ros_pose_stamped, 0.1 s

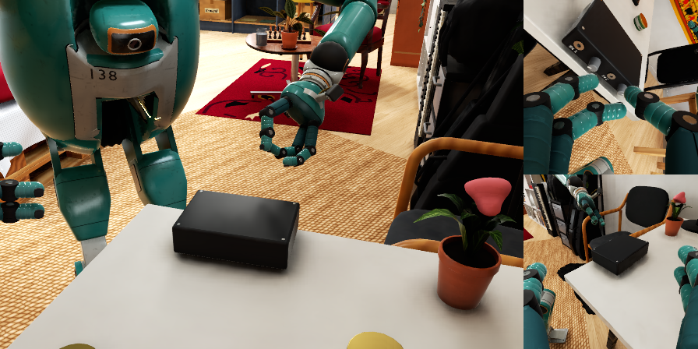R 470 -212 166, -4 99 -17, 100 5 2, 126, tips 0 -75 146, 12 74 147, -12 74 147. L 404 161 88, 47 -76 -45, -31 -62 72, 11, tips 0 22 146, 12 -20 147, -12 8 133. Camera 988 -209 400, -77 45 -46, 49 87 2
right_pose: {position: {x: 0.4696, y: -0.2123, z: 0.1661}, orientation: {x: -0.523, y: -0.556, z: -0.451, w: 0.462}}
right_gripper: {position: 0.1261}
right_thumb: {thumb_x: 0.0000, thumb_y: -0.0749, thumb_z: 0.1456}
right_index: {index_x: 0.0115, index_y: 0.0736, index_z: 0.1467}
right_middle: {middle_x: -0.0115, middle_y: 0.0736, middle_z: 0.1467}
left_pose: {position: {x: 0.4042, y: 0.1609, z: 0.0884}, orientation: {x: 0.852, y: -0.031, z: 0.293, w: 0.433}}
left_gripper: {position: 0.0109}
left_thumb: {thumb_x: 0.0000, thumb_y: 0.0222, thumb_z: 0.1455}
left_index: {index_x: 0.0115, index_y: -0.0197, index_z: 0.1466}
left_middle: {middle_x: -0.0115, middle_y: 0.0080, middle_z: 0.1331}

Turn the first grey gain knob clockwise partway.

right_pose: {position: {x: 0.4695, y: -0.2124, z: 0.1662}, orientation: {x: -0.523, y: -0.556, z: -0.452, w: 0.462}}
left_pose: {position: {x: 0.4094, y: 0.1555, z: 0.0793}, orientation: {x: 0.854, y: -0.032, z: 0.258, w: 0.450}}
left_gripper: {position: 0.0110}
left_thumb: {thumb_x: 0.0000, thumb_y: 0.0220, thumb_z: 0.1457}
left_index: {index_x: 0.0115, index_y: -0.0191, index_z: 0.1466}
left_middle: {middle_x: -0.0115, middle_y: 0.0080, middle_z: 0.1330}
